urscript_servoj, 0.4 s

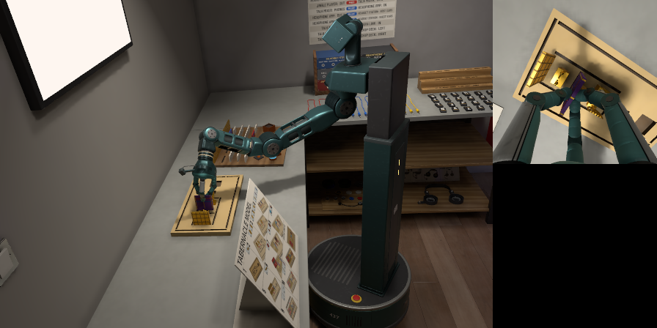R joints -51 65 54 40 -90 118, 426 546 100, 8 19 -98, 50 -86 -13, 3, tips 0 -14 153, 7 4 149, -7 4 152. Torso joints 497. Base. Camera -585 1521 992, 54 -69 -48, -82 -57 -11
servoj([-0.8829, 1.1370, 0.9440, 0.6959, -1.5673, 2.0621])
rq_move(249)
set_thumb([0.000, -0.014, 0.153])
set_index([0.007, 0.004, 0.149])
set_middle([-0.007, 0.004, 0.152])
set_torso([0.497])
set_base([0.000, 0.000, 0.0000])

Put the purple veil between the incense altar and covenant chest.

servoj([-0.8829, 1.1509, 0.9423, 0.6960, -1.5764, 2.0698])
rq_move(255)
set_thumb([0.000, -0.005, 0.148])
set_index([0.002, 0.001, 0.146])
set_middle([0.003, -0.002, 0.145])
set_torso([0.484])
